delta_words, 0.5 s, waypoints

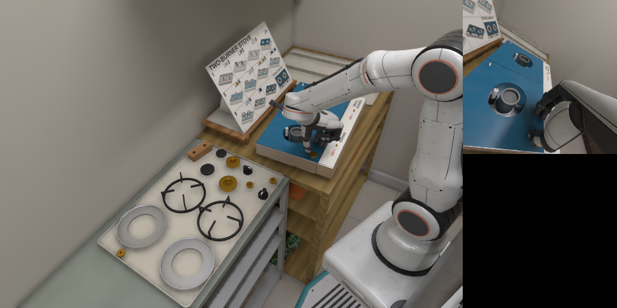R 230 848 861, 0 100 -1, 74 0 67, 33, tips 24 37 177, 34 91 178, 9 91 178, -14 57 94, -31 55 85. Base. Camera 942, -6 71 70, 100 8 0

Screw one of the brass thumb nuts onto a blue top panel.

R right 9 away 8 tipaway 0 close 6t498506499i500500500m500501500r500500500l501500499 B500500500
